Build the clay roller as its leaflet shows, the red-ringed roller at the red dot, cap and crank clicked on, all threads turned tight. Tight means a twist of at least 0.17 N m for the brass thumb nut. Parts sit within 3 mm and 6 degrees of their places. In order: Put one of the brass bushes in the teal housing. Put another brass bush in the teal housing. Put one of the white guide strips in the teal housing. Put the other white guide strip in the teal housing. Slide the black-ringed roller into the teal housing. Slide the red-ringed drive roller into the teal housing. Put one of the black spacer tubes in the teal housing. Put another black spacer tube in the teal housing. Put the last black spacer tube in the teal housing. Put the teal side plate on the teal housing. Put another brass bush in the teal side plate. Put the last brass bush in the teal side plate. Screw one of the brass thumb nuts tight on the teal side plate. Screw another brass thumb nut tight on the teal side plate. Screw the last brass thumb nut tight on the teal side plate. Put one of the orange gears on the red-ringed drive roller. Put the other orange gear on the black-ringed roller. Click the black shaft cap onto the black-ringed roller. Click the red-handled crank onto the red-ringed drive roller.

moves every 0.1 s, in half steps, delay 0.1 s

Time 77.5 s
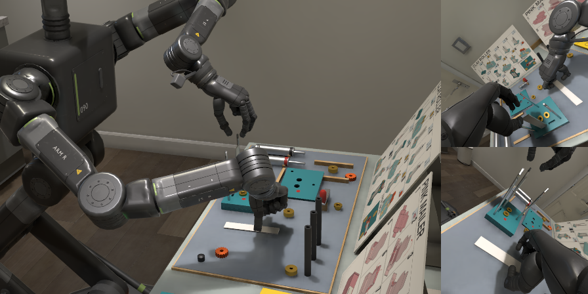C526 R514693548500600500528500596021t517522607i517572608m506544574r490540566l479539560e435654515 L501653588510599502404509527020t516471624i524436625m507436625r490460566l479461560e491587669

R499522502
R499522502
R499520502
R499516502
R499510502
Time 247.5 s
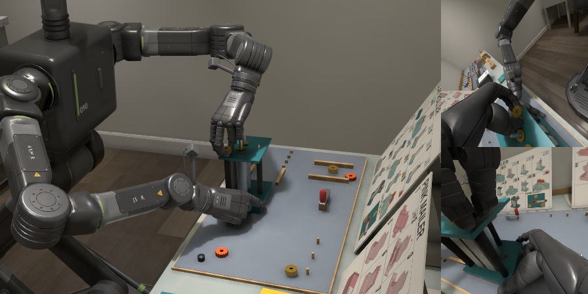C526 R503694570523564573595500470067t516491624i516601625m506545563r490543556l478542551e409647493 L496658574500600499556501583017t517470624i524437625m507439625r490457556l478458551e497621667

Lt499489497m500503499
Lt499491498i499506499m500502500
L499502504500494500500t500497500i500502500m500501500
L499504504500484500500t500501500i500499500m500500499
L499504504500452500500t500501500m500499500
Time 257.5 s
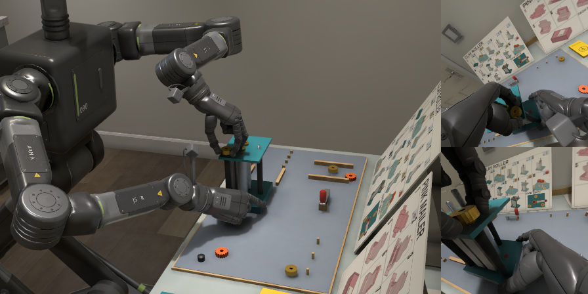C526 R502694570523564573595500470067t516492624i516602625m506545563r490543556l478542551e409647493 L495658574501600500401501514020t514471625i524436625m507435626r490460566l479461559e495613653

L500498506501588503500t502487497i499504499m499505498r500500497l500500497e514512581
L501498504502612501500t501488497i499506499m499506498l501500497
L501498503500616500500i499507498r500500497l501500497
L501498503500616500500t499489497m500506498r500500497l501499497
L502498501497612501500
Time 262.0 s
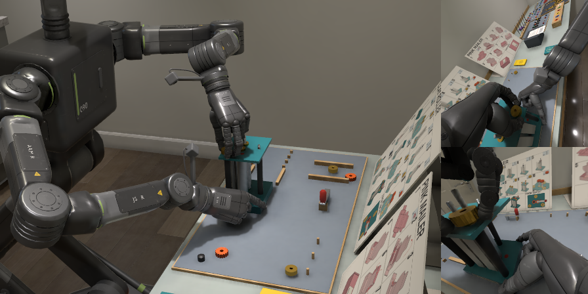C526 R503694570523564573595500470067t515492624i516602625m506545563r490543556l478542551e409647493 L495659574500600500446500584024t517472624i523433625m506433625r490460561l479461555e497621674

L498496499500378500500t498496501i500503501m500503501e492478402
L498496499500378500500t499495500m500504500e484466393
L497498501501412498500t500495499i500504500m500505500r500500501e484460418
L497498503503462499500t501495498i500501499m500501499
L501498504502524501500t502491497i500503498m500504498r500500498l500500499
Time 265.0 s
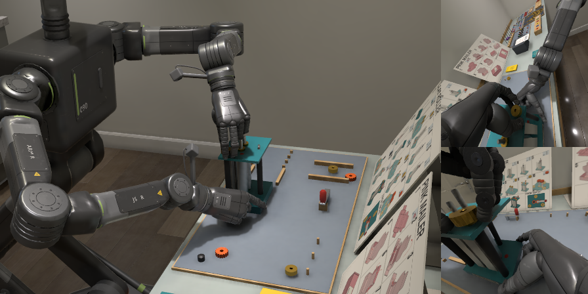C526 R502694570523564573595500470067t515492624i516602625m506545563r490543556l478542551e409647493 L495658575500600501466500594026t516473625i524431626m506432625r490458556l478458551e497622675

L498498499500382500500t500501500r500500503l500502503
L498498499500380500500t499494500i500506500m500505500r500502510l501503509
L497498501500378500500e487476398
L497498501501400498500i500506500m500505500
L497498503501448498500t500498499i500502499m500500499
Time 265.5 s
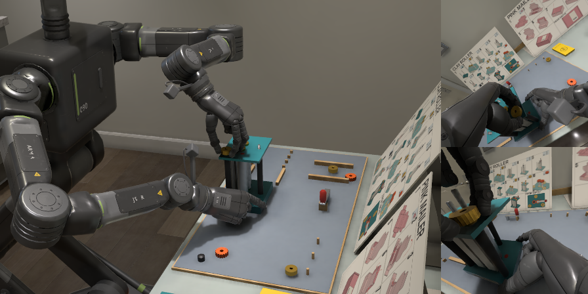C526 R503694570523564573595500470067t516492624i516602625m506545563r490543556l478542551e409647493 L495658574499600499404500526020t515471625i524436626m506435626r490460565l479461559e496620658

L499498504503506499500t501493497i499504498m500503498r500500499l500500499
L500498506502562501500t502488496i499505498m500505497r500500497l501500497e512496557
L501498504502598501500
L501498504500614500500t501488497i499506499m500505499r500500497l501499497
L501498503500616500500i499507498r500500497l501499497e507516589
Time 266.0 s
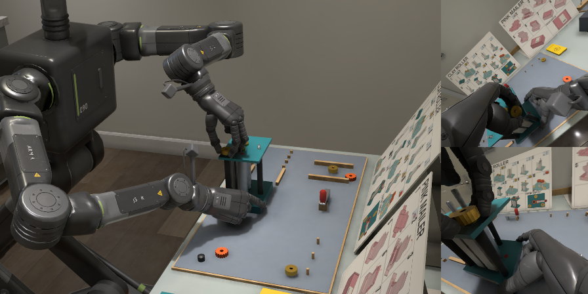C526 R503694570523564573595500470067t516492624i516602625m506545563r490543556l478542551e409647494 L495658574500600501414500551018t516469624i524436625m506436624r490460563l479461557e497618660

L501498503499614502500
L502498501499614502500m500505498r500500497l500500498
L502498501497610501500
L502498501497608501500r500499497l500500498
L502498501497610501500
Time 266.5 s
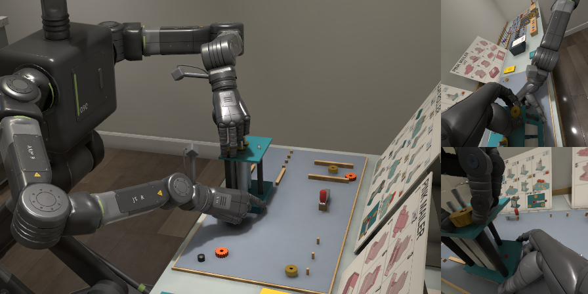C526 R503694570524564573595500469067t516492624i516602625m506545563r490543556l478542551e409647493 L495659574500600501487499599017t517469624i524437625m506437625r490460559l479460554e497622675

L500498500497604501500t499491498i499505499m500503499
L500496500497578501500t499497500i500502500m500501500r500500501l500500501
L498496499497538501500t500501500i500499500m500499500
L497498501500476500500t500501500m500499500r500501501
L497498503500426500500t499502500i500498500m500498500e502476543
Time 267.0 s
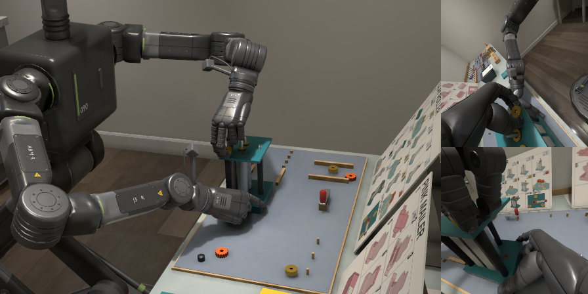C526 R503694570524564573595500470067t516492624i516602625m506545563r490543556l478542551e409647493 L496658574500600500545500589020t517471625i525436626m506436625r490460559l478460553e497627668

L499498504500398500500t500502500i500497500m500497500
L497498503498394499500e501476528
L497498503498392499500
L497498501498390499500t500501500r500500502l500500501
L496498501500388500500
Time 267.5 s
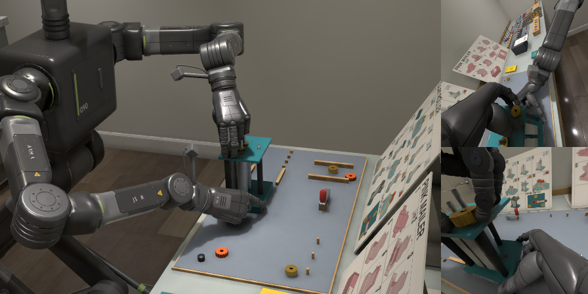C526 R503694570524564573595500470067t516492624i516602625m506545563r490543556l478542551e409647493 L495658575500600500467500594025t517473625i525433625m506433625r490460559l478460554e497622675

L496498499500384500500t500501499
L496498499500380500500t498494500i499505500m500504500r500499506l501501505
L497498501500378500500t498495500i499501500e487474398
L499498502500394500500m500504500
L499498504501440498500i500501500m500501500
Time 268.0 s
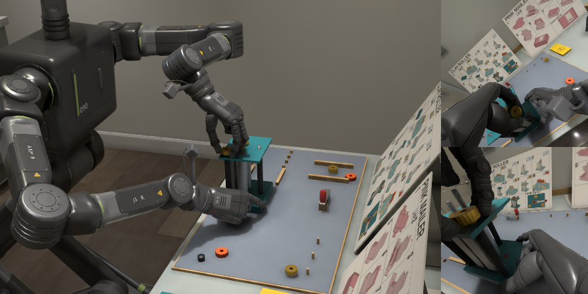C526 R503694570523564573595500470067t516492624i516602625m506545563r490543556l478542551e409647493 L495658574499600500404500529020t515470625i524435626m506435625r490460566l479461559e497618659

L499498504501498498500t502494498i499505499m500503499r500500499l500499499
L499498504502556501500t503489497i499507499m500505498r500500497l500500497e510496550
L501498504502594501500t503492497i499505499m500504498l501500497
L501498503499612502500t501491498i499506499m500504499r500500497l501499497
L499498502499616502500t500490497i499507498m499504498r500500497l501499497
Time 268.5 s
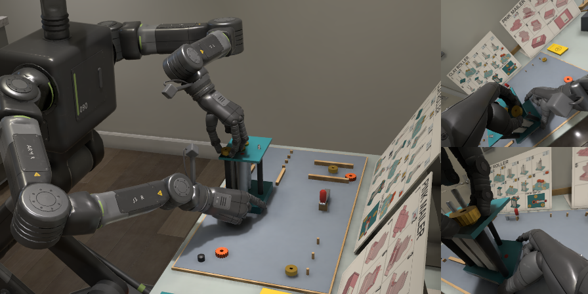C526 R503694570523565573595500470067t516492624i516602625m506545563r490543556l478542551e409647494 L495658574500600501414500550018t517469624i524435626m507437625r490460563l479461557e497616660

L499498502499614502500t500489497m499505498e502518573
L499498502498610499500t500487496i499508498r500500497l500500498
L499498502497610501500r500500497l500500498
L500498500497606501500l500500498
L500498500500606500500r500499497l500499498
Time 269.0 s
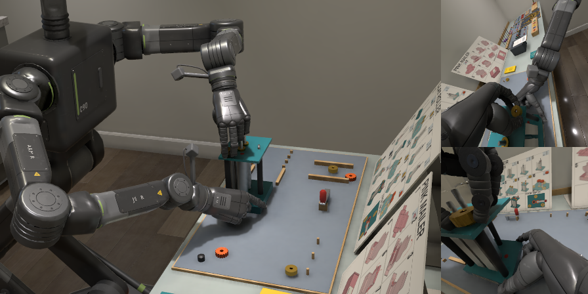C526 R502694570524564573595500469067t516492624i516602625m506545563r490543556l478542551e409647494 L495658575500600501486499599017t516469624i523436626m506437625r491460559l479460553e497620675

L500498500498604499500t500490497i499507498r500499498
L498498499498582499500t500496499i500503499m500502499r499500500l500500501
L498498499498548499500t500501500i500499500m500499500r500501502
L497498501500490500500i500498500
L499498504502438501500t500501500i500497500m500497500
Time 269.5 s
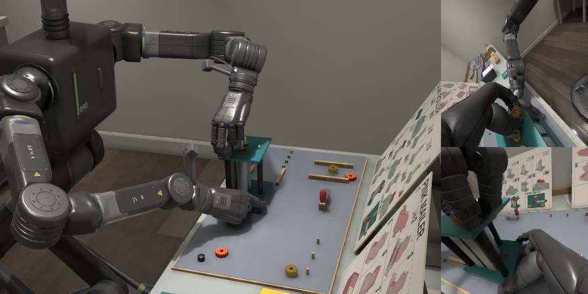C526 R503694570523564573595500470067t516492624i516602625m506545563r490543556l478542551e409647494 L496658574500600500546500589020t516471624i524435626m506437625r490460559l479460553e497626669

L498498506500406500500t500501500i500497500m500497500e503466547
L496498505501398498500t500502500e502472532
L495498502498396499500e499506508
L496498501498392499500e499524478
L497498501498386499500r500500502l500500501
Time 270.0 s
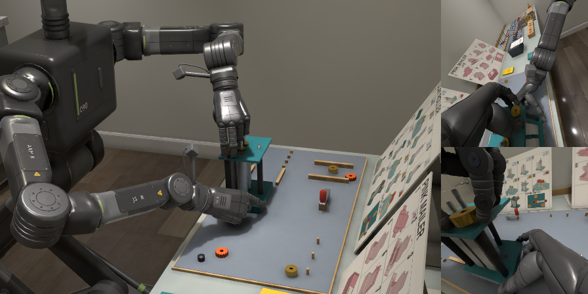C526 R503694570523565573595500470067t516492624i516602625m506545563r490543556l478542551e409647493 L495658575500600501474500597025t515473624i524432626m506434625r491460559l479460553e497622675

L497498501500382500500
L498496499500378500500t500497500i500504500m501501501r499500507l500501506e496470414
L498498499500376500500t500495500i500502500m501504501e490464399
L501498503501384498500m501499500e484464399
L502498507501424498500t499500500i499504499m500501499
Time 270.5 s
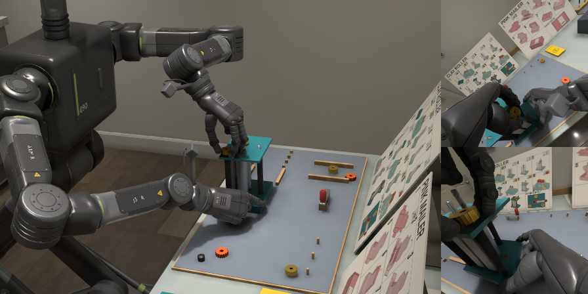C526 R503694570523564573595500470067t516492624i516602625m506545563r490543556l478542551e409647494 L495658574500600500406500535022t516471624i524433626m506435626r490460566l478461559e497620660

L498498506501478498500t500495499i499505499m500502499r500500499
L501500504502542501500t501490497i499507498m499506498r500500497l501500498
Rt499526503 L501500504502588501500
L501498504499614502500t500492498m500503499r500500497l501499497e514508600
L501498504499620502500t499491497m500503499r500500497
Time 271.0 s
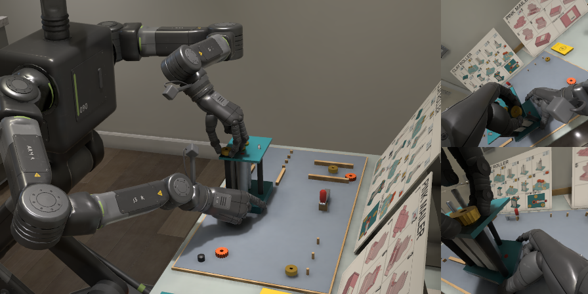C526 R503694570524564573595500470067t516492624i516602625m506545563r490543556l478542551e409647494 L495658574500600501407500537018t516469624i524436625m506436624r490460564l479461558e497619658

L501498503500616500500t499490497i499506499l501500498
L502498501498614499500t499489497m500504499r500500497l500500498
L502498501497610501500m500505499l500500498
L502498501497606501500i499507498r500499497l500500498
L502498501497606501500r500499497l500499498
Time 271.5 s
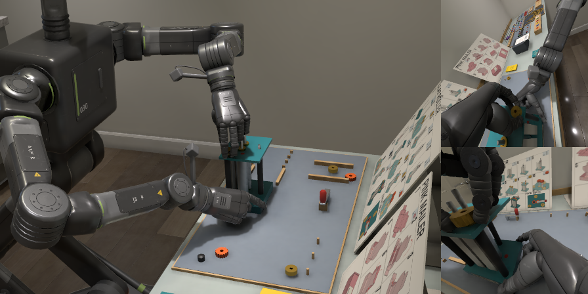C526 R503694570524564573595500469067t516492624i516602625m506545563r490543556l478542551e409647493 L495658574500600501482499598018t516469624i524436625m506436625r490460560l479460554e497622675

L500498500497606501500
L500498500497594501500
L498498499497560501500t498489496i499506498r500499499l500499499
hold
hold
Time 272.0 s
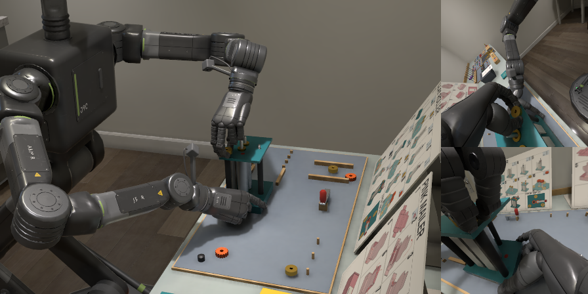C526 R503694570524564573595500469067t516492624i516602625m506545563r490543556l478542551e409647493 L495658574500600500548500588018t516470624i524437625m506437625r490459557l478459552e497628668

Lt498492498i500504499m500502499r500499499
L500496500500500500500l500500499
Lr500499499
L499496502500498500500t499495499i499502500m500501500
L499498502500492500500t500499500i499500500l500500501
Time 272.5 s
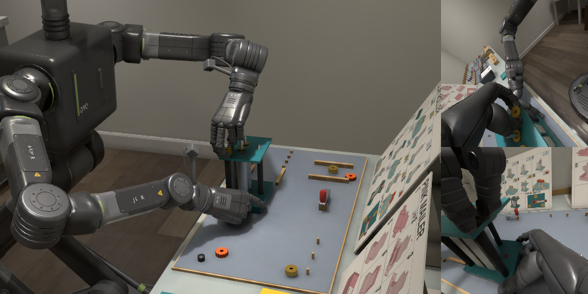C526 R503694570523564573595500470067t515492624i516602625m506545563r490543556l478542551e409647493 L495658574500600500548500588018t515470624i524437625m506436625r490457556l478458551e497628668

L499498502500476500500t500501500i500499500m500499500r500501501
L499498502501442498500t500501500i500499500m500499500e502480537
L499498504501412498500t500502500i500498500m500498500
L496498505500396500500m500498500
L496498505497396501500e500484513
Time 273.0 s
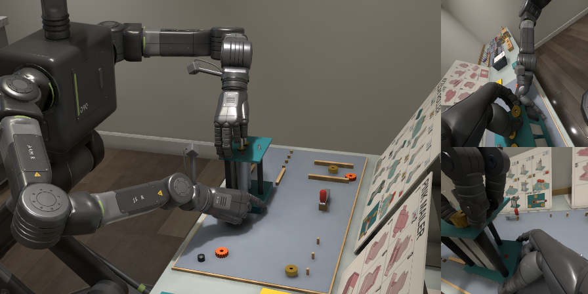C526 R503694570523564573595500470067t515492624i516602625m506545563r490543556l478542551e409647493 L496658574501600501510499600023t515472624i524434626m506435625r490458557l478458552e497625673

L497498503498394499500
L497498501500390500500
L498498499500384500500
L498496499498380499500t500499500i500502500m500501500r500501504l501502504
L497498501498380499500t500495500i500501500m500504500r500501509l501503508e491480404
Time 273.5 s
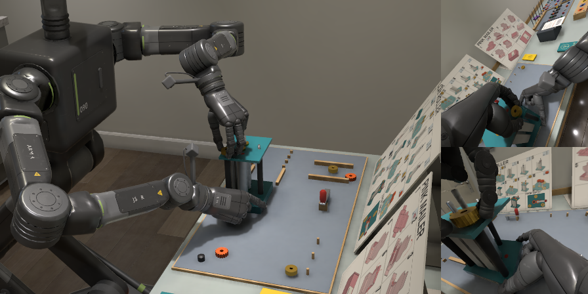C526 R503694570523564573595500470067t515492624i516602625m506545563r490543556l478542551e409647493 L495659574500600501430499571025t515473624i524433626m506433625r490458557l478459552e497620670

L499498502500380500500l501502507e485472397
L502498505501414498500t500498500i498503499m500501500
L499498504501464498500t501496499i499504499m500501499r500500501
L499498504502526501500t501491497i499506498m500503498r500500497l501499498
L501498504501574503500i499505499m500504498
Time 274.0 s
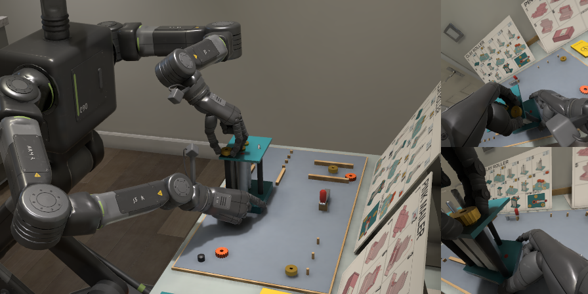C526 R503694570523564573595500470067t516492624i516602625m506545563r490543556l478542551e409647494 L495658574501600500401501514020t515470624i524435625m506435625r490459566l479461559e495616653

L501498504499606502500t501492498i499505499r500500497l501500497e514506594
L501498504500616500500t500491498i499505499r500500497l500500498
L499498502498616499500t500490497i499506498m500504499l500500498
L500498500498614499500t500489497i499507498r500500497l500500498
L502498501497610501500r500500497l500499498
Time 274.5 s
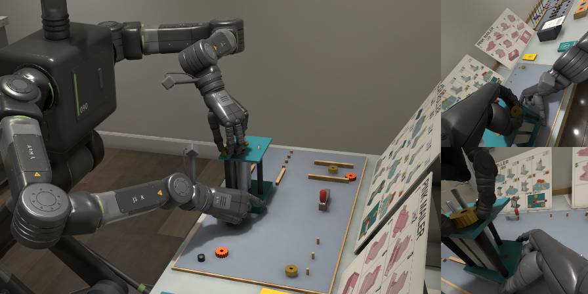C526 R503694570523565573595500470067t516492624i516602625m506545563r490543556l478542551e409647493 L495659574500600501444499583018t516469624i523436625m506436625r490459561l479460555e497618670

L502498501499608502500l500499498
L500498500499606502500t499489497r500499497l500499498
L500498500498608499500l500499498
L500496500498598499500t500493498i500504499m500502499r500500499l500500499
L498496499498568499500t500499500i500501500m500501500r500501501l500500501
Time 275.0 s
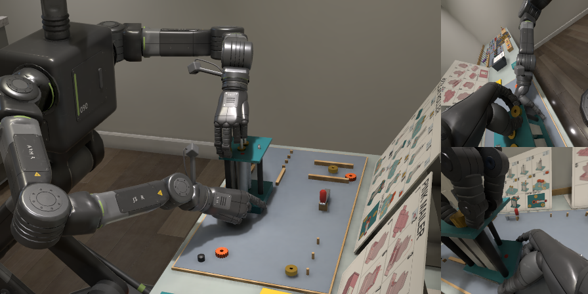C526 R503694570523565573595500470067t516492624i516602625m506545563r490543556l478542551e409647493 L495658574500600501527499596018t516469624i524436625m506436625r490459557l478459552e497624673

L498498499498520499500t500501500i500499500m500499500
L497498501500462500500t500501500i500498500m500498500e502484526
L499498504500418500500t500501500i500497500m500497500
L498498506500398500500m500498500
L496498505498396499500e499500521
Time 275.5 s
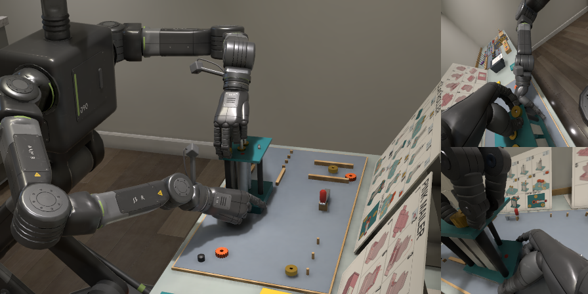C526 R503694570523564573595500470067t515492624i516602625m506545563r490543556l478542551e409647493 L496658574500600501515499599023t516472624i524434625m506434625r491460558l478459553e497624673

L495498502500392500500t500502500r500500502l500500501e499526491
L496498501500386500500
L498498499500382500500l500500501
L498496499499380497500t499500500m500499500r500500503l501501503e497476423
L497498501501378498500t499495500i500504500m500504500r500500506l501502505e492466406
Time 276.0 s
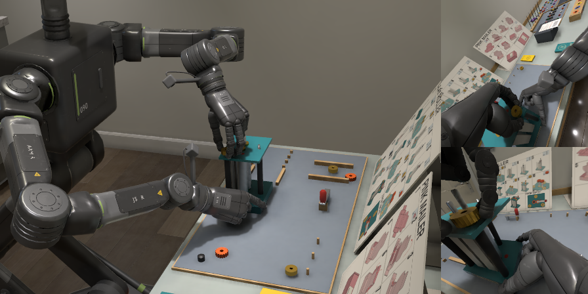C526 R503694570523564573595500470067t515492624i516602625m506545563r490543556l478542551e409647493 L495658574499600500432499573025t516474624i524433625m506433625r491460560l478459554e497624670

L496498501500378500500e486436400
L497498501500408500500t500495500i500505500e486432425
L499496504503456499500t501498500i500501500m500500499
L501498504503518499500t501494498i499502499m500503498r499500499l500500499
L500500506502570501500t502489497i499504499m500505498r500500497l500500497
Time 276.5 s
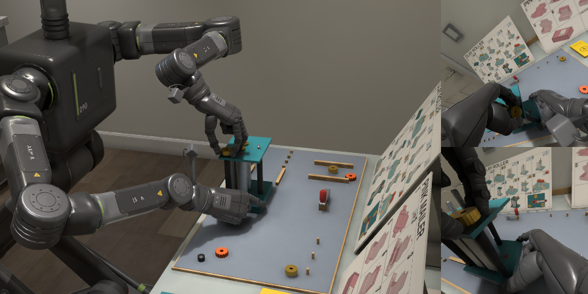C526 R502694570523564573595500470067t516492624i516602625m506545563r490543556l478542551e409647494 L495658574500600500401500514020t515470625i524436626m506435625r491460566l479461559e495613653

L501498504500602500500t501488496i499505498m500506498l501500497
L501498504500614500500t500488496i499506498r500500497
L501498503500616500500i499507498r500500497l501499498
L501498503499614502500t498489497l500500498
L502498501497612501500r500500497l500500498
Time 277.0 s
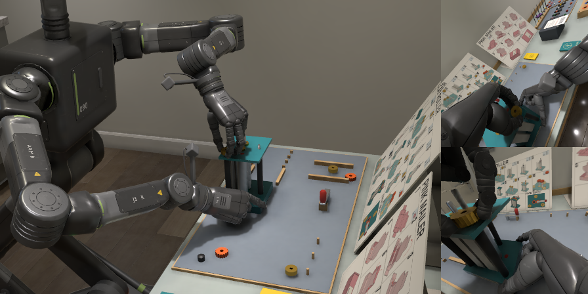C526 R503694570523564573595500470067t516492624i516602625m506545563r490543556l478542551e409647494 L495659574500600501442499581017t517469624i524436625m506436624r490460561l479461555e497616670

L502498501497610501500r500500497l500500498
L502496501498608499500
L502498501498608499500
L501496498497600501500t499492498i499504499m500504499l500499499
L500496500497572501500t500498500i500501500m500501500l500500501
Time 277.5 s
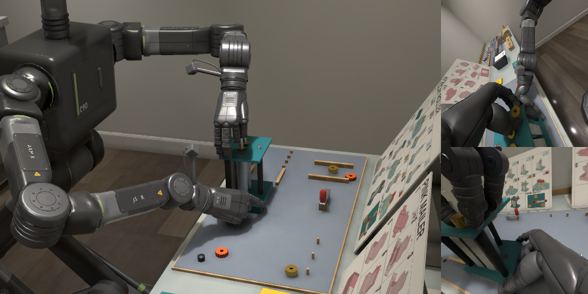C526 R503694570524564573595500469067t516492624i516602625m506545563r490543556l478542551e409647494 L495658574501600501524499597017t516469624i524436625m506436624r491460558l479461553e497623674

L498496499497534501500t500501500i500499500m500499500r500500501l500500501
L497498501500474500500t500501500i500499500m500498500
L499498502500428500500t499501500i500498500m500497500
L499498504500402500500t500501500i500498500e502464543
L497498503498398499500i500498500m500500499e501470528
